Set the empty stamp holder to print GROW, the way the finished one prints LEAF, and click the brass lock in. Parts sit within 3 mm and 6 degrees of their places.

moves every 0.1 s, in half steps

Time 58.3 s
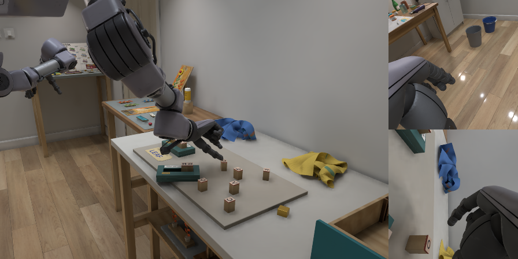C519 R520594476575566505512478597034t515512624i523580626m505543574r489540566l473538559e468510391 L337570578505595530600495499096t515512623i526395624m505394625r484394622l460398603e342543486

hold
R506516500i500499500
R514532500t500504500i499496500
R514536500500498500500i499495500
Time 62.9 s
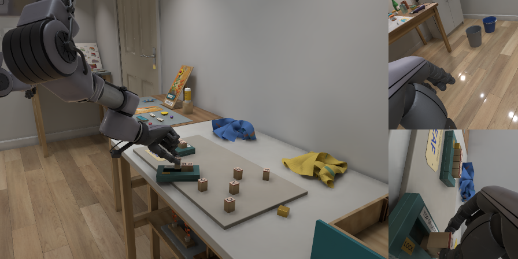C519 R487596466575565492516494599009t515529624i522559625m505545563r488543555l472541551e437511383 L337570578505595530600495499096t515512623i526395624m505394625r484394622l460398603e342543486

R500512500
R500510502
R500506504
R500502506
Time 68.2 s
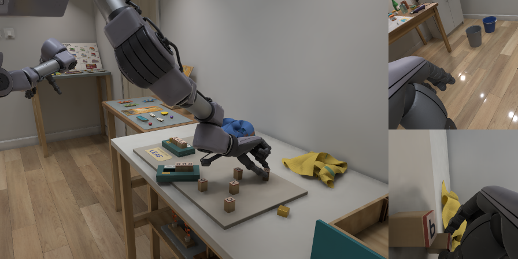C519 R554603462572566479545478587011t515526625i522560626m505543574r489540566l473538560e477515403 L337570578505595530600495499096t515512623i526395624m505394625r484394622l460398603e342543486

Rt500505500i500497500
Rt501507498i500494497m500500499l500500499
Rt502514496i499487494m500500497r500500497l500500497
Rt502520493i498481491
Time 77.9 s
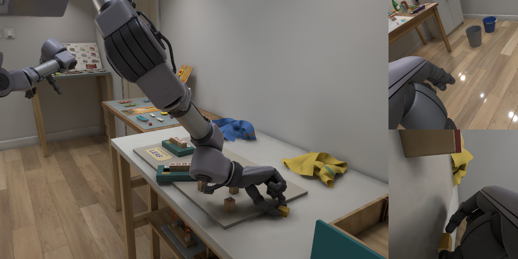C519 R555609421565564459567478571015t515526624i522567625m505544574r489540565l473537559e474512396 L337570578505595530600495499096t515512623i526395624m505394625r484394622l460398603e342543486

hold
R500500498
hold
hold
Rt500503500i500498500
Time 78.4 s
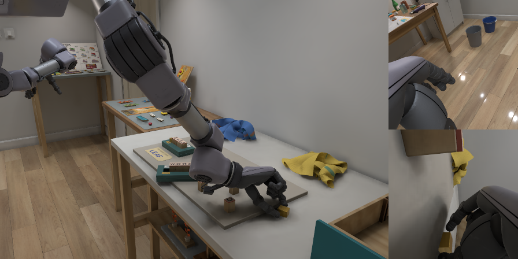C519 R555609421565564459567478571018t515523624i523570626m505544574r489540566l473538559e474512396 L337570578505595530600495499096t515512623i526395624m505394625r484394622l460398603e342543486

Rt500506500i500495500
Rt500506500i500495500
Rt500505500i500495500
Rt500504500i500494500
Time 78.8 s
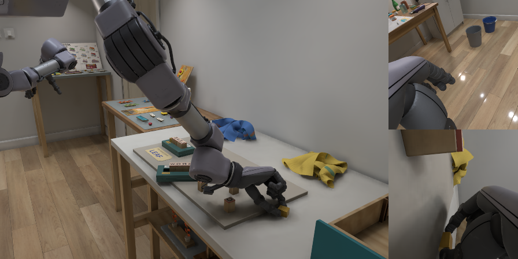C519 R555609421565564459567478571009t515530625i522565626m505544574r489540566l473538559e474512396 L337570578505595530600495499096t515512623i526395624m505394625r484394622l460398603e342543486

Rt500504500
Rt500505498i499495498
Rt502515495i499486494m500500498r500500498l500500498
Rt503523491i498478490m500500497r500500497
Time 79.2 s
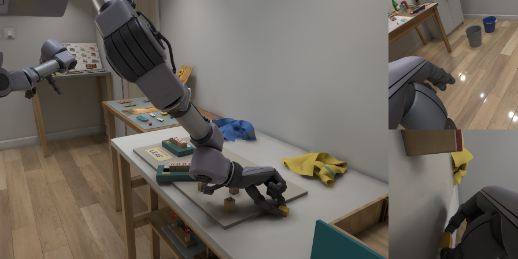C519 R555609421565564459567478571007t514531624i522562625m505544573r489540565l473538558e474512396 L337570578505595530600495499096t515512623i526395624m505394625r484394622l460398603e342543486

Rt503525491i498477490m500500497l500500497
R500498500500498500500i498477490m500500497r500500497
R498488500498494500500t505523491m500500497r500500497l500500498
R498472500496486500500t506523491m500500497l500500498
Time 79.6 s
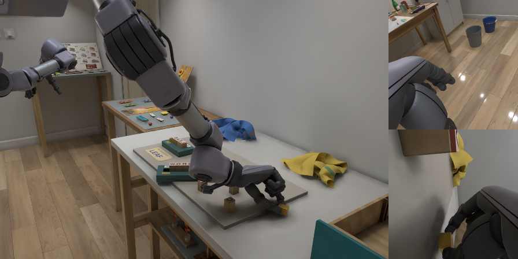C519 R554607421566564461564479574005t512533624i522562625m505544569r489540561l473538556e474510395 L337570578505595530600495499096t515512623i526395624m505394625r484394622l460398603e342543486

R494450502494478502500i498476490m500500497r500500497l500500498
R486434506494472506500
R478436512496470510500m500500497r500501497l500501498
R472446516500476512500
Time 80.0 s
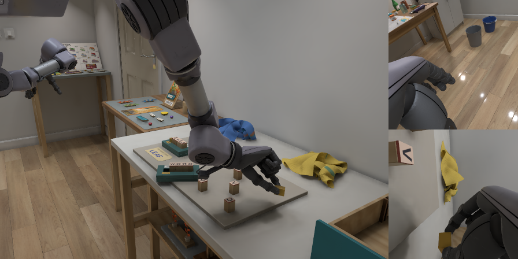C519 R551594423569566472549485586005t513533624i522562625m505544566r488541558l473538553e484492389 L337570578505595530600495499096t515512623i526395624m505394625r484394622l460398603e342543486

R468468517510492510500t507523491m500500497r500501498l500501498
R472486516516506508500
R482496508512508504500
Ri498476489m500501499r500502499l500501499
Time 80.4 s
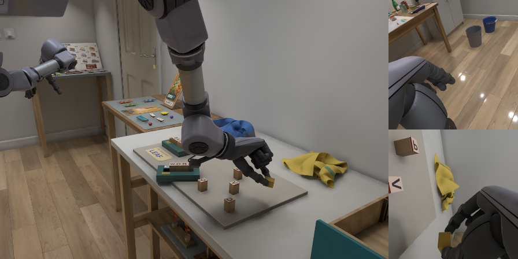C519 R546591426566572477551480584005t514532624i522562625m505544563r488542556l473539552e489483390 L337570578505595530600495499096t515512623i526395624m505394625r484394622l460398603e342543486

R500500500500500500500
hold
R498500502502502500500
R488498508512508502500
R476498512522516506500
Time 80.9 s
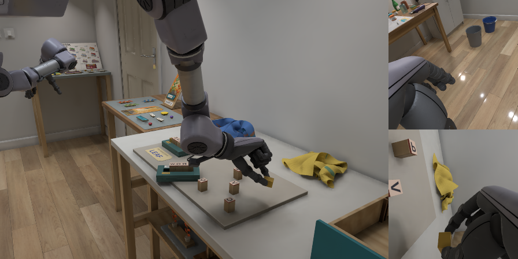C519 R545591427565573478553477582006t514532624i522562625m505545563r488543556l472540551e488484389 L337570578505595530600495499096t515512623i526395624m505394625r484394622l460398603e342543486

R472498514526522508500
R472498514528524506500
R472500516528522506500
R472500516528522506500
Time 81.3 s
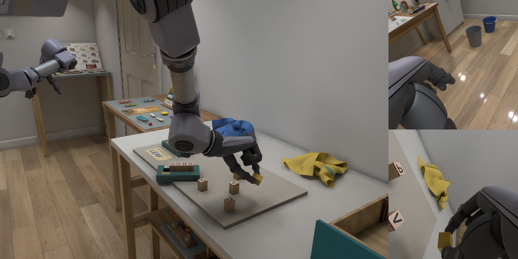C519 R538591430557581484567465566006t514532624i522562625m505545563r488543556l472540551e486485388 L337570578505595530600495499096t515512623i526395624m505394625r484394622l460398603e342543486

R474498514528524506500
R472500512528524506500
R472500514528524504500
R474500514526524504500
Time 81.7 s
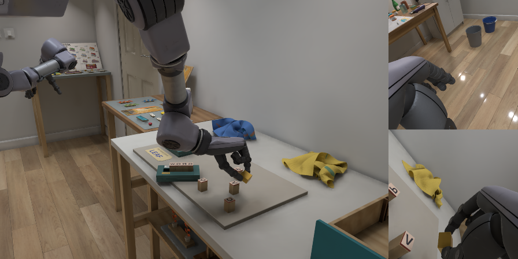C519 R532591433551586492579457544006t514532624i522562625m505545563r488543556l472540551e482489386 L337570578505595530600495499096t515512623i526395624m505394625r484394622l460398603e342543486

R474500514526526506500
R474500512528526506500
R472500512528526504500
R472500514526524504500
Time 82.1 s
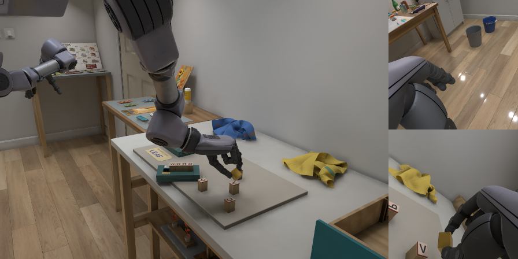C519 R525591436547588500587454518006t514532624i522562625m505545563r488543556l472540551e477493385 L337570578505595530600495499096t515512623i526395624m505394625r484394622l460398603e342543486

R474500514526524504500
R474500512526526504500
R474500512526526504500t507523491
R474502514526526504500
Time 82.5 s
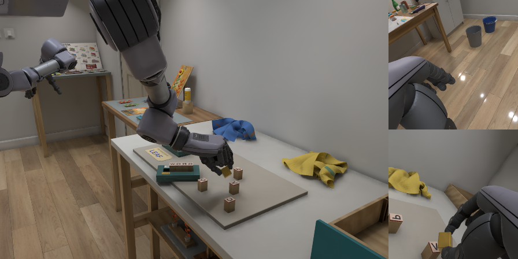C519 R519592440545589510589456491006t514532624i522562625m505545563r488543556l472540551e472497384 L337570578505595530600495499096t515512623i526395624m505394625r484394622l460398603e342543486

R474502512524526504500
R474500514524524504500
R472500514524526504500
R474502512524526504500
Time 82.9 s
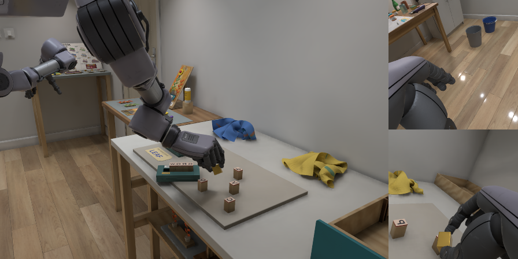C519 R513592443544588517586463466006t516532624i522562625m505545563r488543556l472540551e466502384 L337570578505595530600495499096t515512623i526395624m505394625r484394622l460398603e342543486

R474502514524526502500
R474500514522526502500
R472500514522526504500
R474500514524526504500
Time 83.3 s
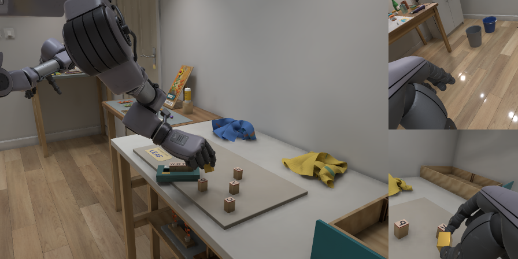C519 R508592446546585523578473444006t516532624i522562625m505545563r488543556l472540551e460508385 L337570578505595530600495499096t515512623i526395624m505394625r484394622l460398603e342543486

R474502514522526504500
R474502514520526504500
R474500514520526502500
R472500514522526502500
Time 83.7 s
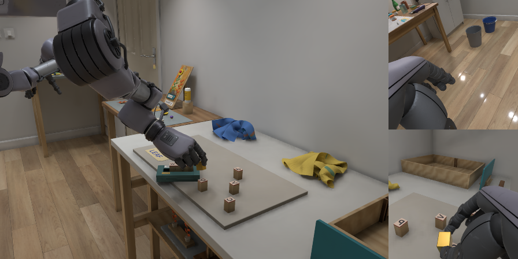C519 R502592449549582528565486426006t516532624i522562625m505545563r488543556l472540551e454513387 L337570578505595530600495499096t515512623i526395624m505394625r484394622l460398603e342543486

R472502516522526504500
R474502516520528504500
R474500516518528504500
R472500516518526502500
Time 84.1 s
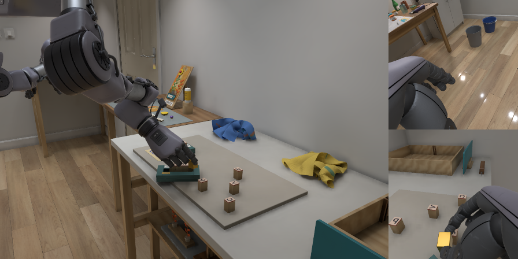C519 R496592452553579529549500413006t516532624i522562625m505545563r488543556l472540551e449517390 L337570578505595530600495499096t515512623i526395624m505394625r484394622l460398603e342543486

R472500516518526502500
R472502516518528504500
R474500516518526504500
R474500516516526504500
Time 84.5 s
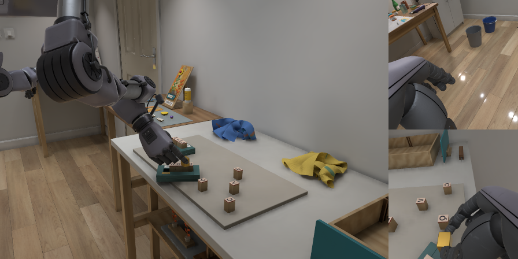C519 R490592456557577529530513406006t516532624i522562625m505545563r488543556l472540551e443522393 L337570578505595530600495499096t515512623i526395624m505394625r484394622l460398603e342543486

R472500518516528504500
R472500520516528502500
R470500518516528504500
R472500518514526504500
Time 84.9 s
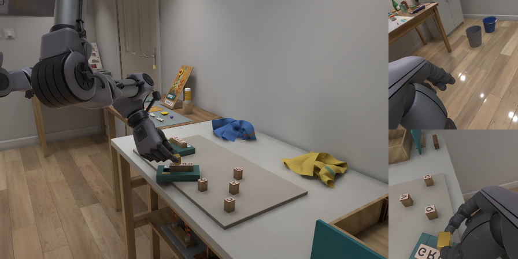C519 R484592460561575526508526404006t516532624i522562625m505545563r488543556l472540551e438526398 L337570578505595530600495499096t515512623i526395624m505394625r484394622l460398603e342543486

R474500518512526504500
R472502518512528504500t504523491
R476502516510524504500
R482504512508518504500
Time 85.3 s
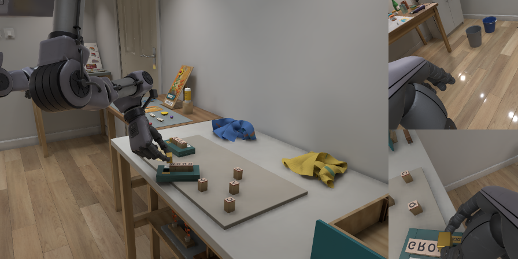C519 R478593463563575520489534407006t515532624i522562625m505545563r488543556l472540551e434530403 L337570578505595530600495499096t515512623i526395624m505394625r484394622l460398603e342543486

R488504508506514502500
R492504504502508502500
R496502502
hold
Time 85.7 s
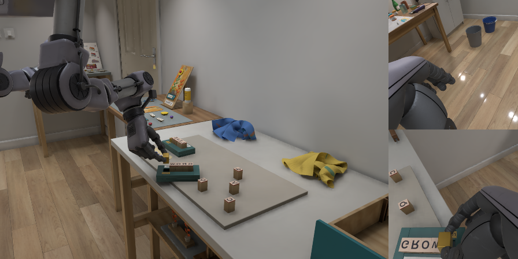C519 R476593464563575517482536408006t515532624i522562625m505545563r488543556l472540551e433531405 L337570578505595530600495499096t515512623i526395624m505394625r484394622l460398603e342543486

hold
R500500502500502500500
R498504504498504498500
R496508504496504498500
R498510502
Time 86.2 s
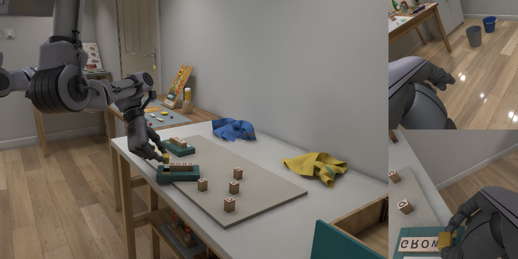C519 R476594465564575515480535408006t515532624i522562625m505545563r488543556l472540551e431532407 L337570578505595530600495499096t515512623i526395624m505394625r484394622l460398603e342543486

R500510498
R500510498
R500510500
R502510500
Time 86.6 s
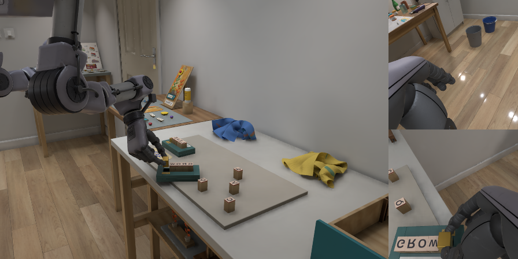C519 R476597465564575514480534408006t515532624i522562625m505545563r488543556l472540551e431533407 L337570578505595530600495499096t515512623i526395624m505394625r484394622l460398603e342543486

R502510500
R502510500
R504508500
R506506500
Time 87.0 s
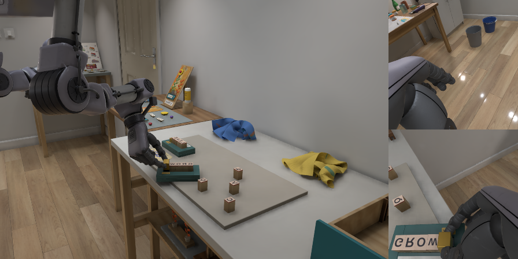C519 R476599464564575514480534408006t515532624i522562625m505545563r488543556l472540551e431533408 L337570578505595530600495499096t515512623i526395624m505394625r484394622l460398603e342543486

R504506500
R502506498
R502506496
R502504494498502500500
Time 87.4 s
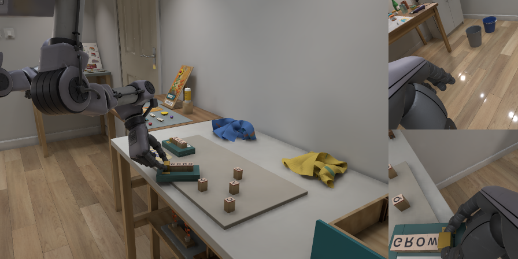C519 R476600464564575515480535408006t514532624i522562625m505545563r488543556l472540551e432533408 L337570578505595530600495499096t515512623i526395624m505394625r484394622l460398603e342543486

R500502494496502500500
R502500498494500500500
R502502500488500500500
R500504502484500500500
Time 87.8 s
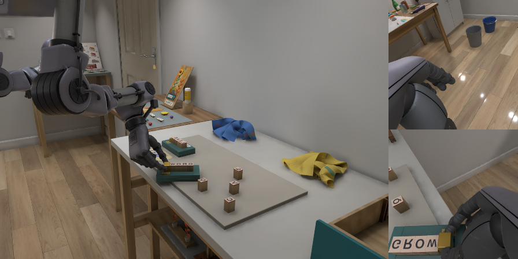C519 R476601464564576510480530407006t514532624i522561625m505545563r488543556l472540551e431534410 L337570578505595530600495499096t515512623i526395624m505394625r484394622l460398603e342543486

R500506504482500500500
R500506504482500500500
R500506506486500500500
R498506504490500498500
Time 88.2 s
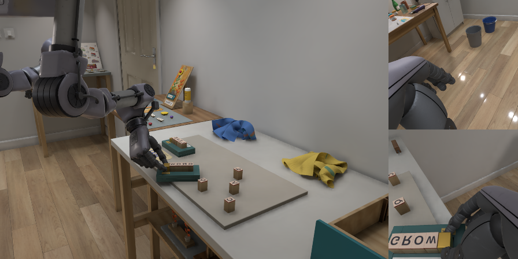C519 R476602464564577501480518404006t514532624i522562625m505545563r488543556l472540551e427537417 L337570578505595530600495499096t515512623i526395624m505394625r484394622l460398603e342543486

R498504502
Rt506524491
hold
hold
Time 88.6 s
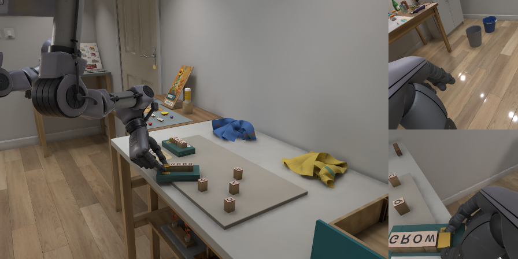C519 R476602464565576499480516403006t514532624i522562625m505545563r488543556l472540551e426538418 L337570578505595530600495499096t515512623i526395624m505394625r484394622l460398603e342543486

R500500502
hold
Rt503512497i499487496
R500502500t499500500i500499500
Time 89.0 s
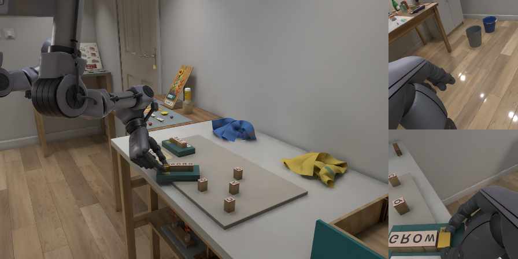C519 R476603465565576499480516403006t515532624i522562625m505545563r488543556l472540551e426538418 L337570578505595530600495499096t515512623i526395624m505394625r484394622l460398603e342543486

Rt500499500i500501500
hold
Rt501500500i500501500
Rt501499500i500501500
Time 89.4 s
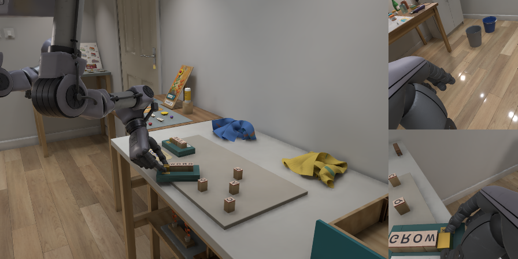C519 R476603465565576499480516403009t514529624i522563625m505545563r488543556l472540551e426538418 L337570578505595530600495499096t515512623i526395624m505394625r484394622l460398603e342543486

Rt501495500i501505500m500500501
Rt501492500i501510500m500499505r500498504l500499504
R500496500i501511500m500500506r500499505l501498505
R500486500t500497500i501510501m500500506r500499505l500498506
